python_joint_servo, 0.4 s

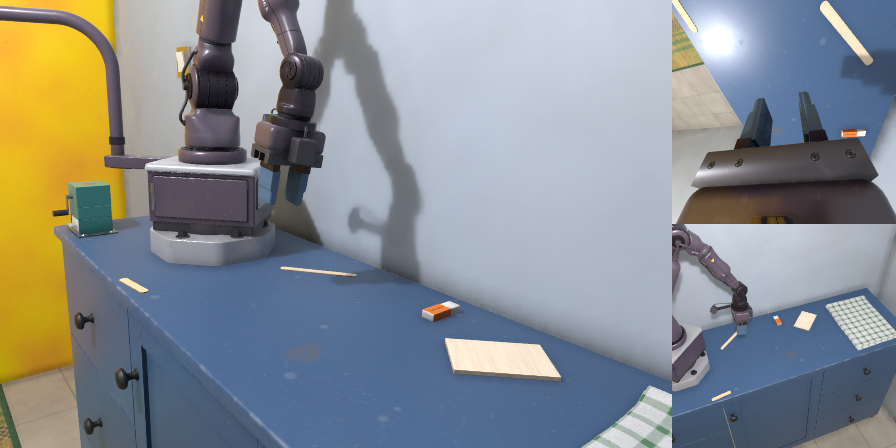R joints -35 20 11 132 -16 36 16, 208 177 957, -2 -16 -99, -67 73 -11, 35. Camera 962 332 1098, -97 -9 -23, -10 99 4
arm.servo_j([-0.604, 0.354, 0.187, 2.300, -0.283, 0.636, 0.287])
arm.gripper.move(0.035)

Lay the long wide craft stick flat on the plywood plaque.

arm.servo_j([-0.861, 0.644, 0.255, 2.271, -0.487, 0.551, 0.281])
